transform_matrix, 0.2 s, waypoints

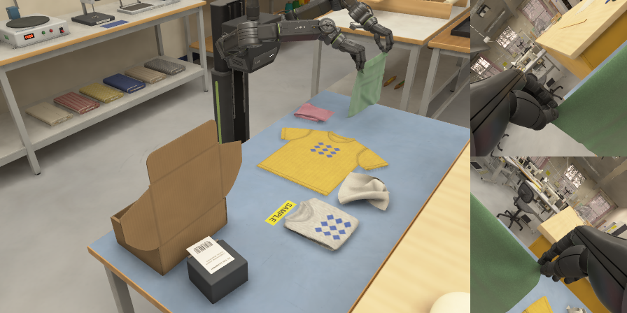R 670 -109 277, 33 6 -94, 93 16 34, 0, tips 10 39 105, 19 46 107, 2 39 106, -10 39 102, -23 40 91. L 671 122 278, 34 -3 -94, -94 8 -34, 0, tips 13 -36 103, 18 -48 105, 3 -46 104, -10 -41 102, -24 -44 92. Base. Camera 1308 -1591 882, -56 63 -55, 76 64 -4
right matrix: -0.174 0.926 0.335 0.670 0.985 0.164 0.058 -0.109 -0.002 0.339 -0.941 0.277; gripper: 0.000; thumb: 0.010 0.039 0.105; index: 0.019 0.046 0.107; middle: 0.002 0.039 0.106; ring: -0.010 0.039 0.102; little: -0.023 0.040 0.091
left matrix: -0.089 -0.937 0.338 0.671 -0.996 0.084 -0.029 0.122 -0.001 -0.339 -0.941 0.278; gripper: 0.000; thumb: 0.013 -0.036 0.103; index: 0.018 -0.048 0.105; middle: 0.003 -0.046 0.104; ring: -0.010 -0.041 0.102; little: -0.024 -0.044 0.092
base: 0.000 0.000 0.000

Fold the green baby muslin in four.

right matrix: -0.174 0.926 0.334 0.670 0.985 0.164 0.058 -0.109 -0.001 0.339 -0.941 0.277; thumb: 0.015 0.058 0.096; index: 0.016 0.032 0.101; middle: 0.004 0.033 0.102
left thumb: 0.014 -0.048 0.098; index: 0.017 -0.038 0.101; middle: 0.004 -0.042 0.103
